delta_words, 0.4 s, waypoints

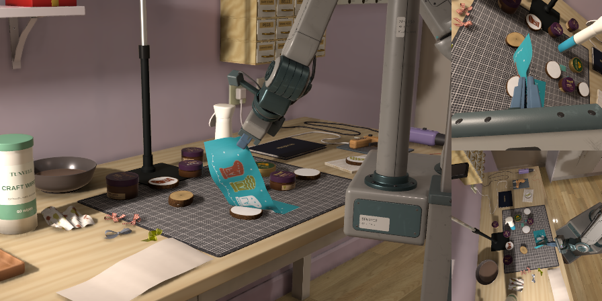R 42 327 1362, -34 70 62, 38 -50 77, 2. Camera 516, 0 25 97, 100 -1 0

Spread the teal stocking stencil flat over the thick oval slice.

R right 21 up 32 away 44 tipnear 1 tipleft 1 open 3
